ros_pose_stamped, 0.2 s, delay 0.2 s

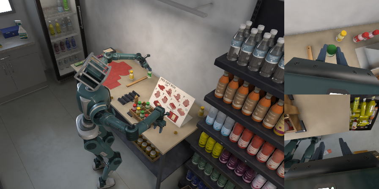R 440 -358 1023, 0 0 -100, 40 -92 0, 48. L 687 393 1061, 61 -5 -79, -8 -100 0, 28. Base. Camera -105 -1332 2331, 29 70 -65, 93 -36 3
right_pose: {position: {x: 0.4402, y: -0.3580, z: 1.0228}, orientation: {x: -0.979, y: -0.204, z: 0.001, w: 0.000}}
right_gripper: {position: 0.0476}
left_pose: {position: {x: 0.6871, y: 0.3932, z: 1.0607}, orientation: {x: 0.946, y: -0.039, z: 0.321, w: 0.012}}
left_gripper: {position: 0.0285}
base: {forward: 0.0000, left: 0.0000, turn_left: 0.000}

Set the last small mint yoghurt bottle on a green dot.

right_pose: {position: {x: 0.4400, y: -0.3579, z: 1.0229}, orientation: {x: -0.979, y: -0.205, z: 0.001, w: 0.000}}
left_pose: {position: {x: 0.6526, y: 0.2981, z: 1.1019}, orientation: {x: 0.936, y: -0.139, z: 0.319, w: 0.050}}
left_gripper: {position: 0.0258}
